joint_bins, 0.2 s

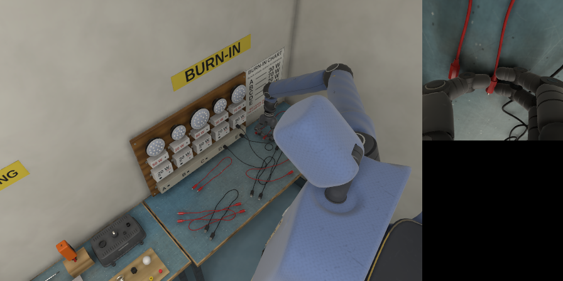R joints 66 67 -103 65 -53 12 -99, 644 -783 3, 1 11 -99, -98 -17 -3, 6, tips 0 -15 157, 15 14 158, -15 13 160. Torso joints 921. Base. Camera 8 395 1424, 47 -50 -73, -78 -61 -8

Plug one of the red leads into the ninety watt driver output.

134 137 130 143 122 122 130 0 128 128 129 128 127 128 128 129 129 128 128 128 128
